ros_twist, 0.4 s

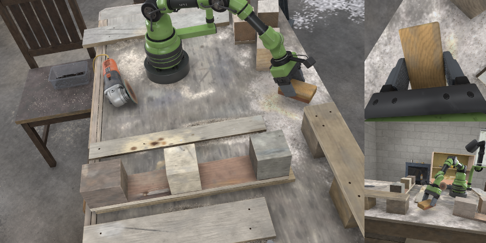R 282 410 70, 30 36 -88, 76 -65 0, 63. Camera 1136 49 921, -68 -2 -74, 11 99 -13

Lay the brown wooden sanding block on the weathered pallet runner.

twist: {linear: {x: 0.000, y: 0.000, z: 0.002}, angular: {x: 0.00, y: 0.00, z: 0.00}}
gripper: {position: 0.053}
